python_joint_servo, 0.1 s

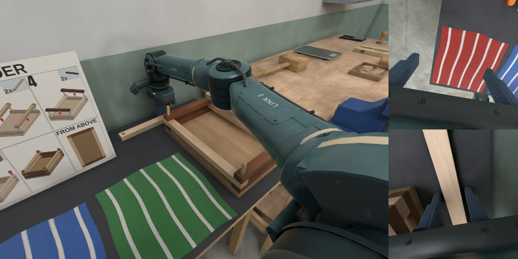R joints 90 26 -101 30 -80 84 -87, 638 -340 17, 0 1 -100, 100 2 0, 39. L joints 114 71 -92 84 96 -111 14, 437 465 211, 0 0 -100, 0 -100 0, 110. Torso joints 284. Base. Head -39 38. Camera 97 -54 425, 61 -50 -61, -63 -78 0
right.servo_j([1.564, 0.445, -1.765, 0.531, -1.396, 1.464, -1.517])
right.gripper.move(0.039)
left.servo_j([1.989, 1.232, -1.606, 1.464, 1.675, -1.943, 0.250])
left.gripper.move(0.110)
torso.move(0.284)
base.move(0.000, 0.000, 0.000)
head.move(-0.679, 0.661)

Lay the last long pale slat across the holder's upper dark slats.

right.gripper.move(0.017)
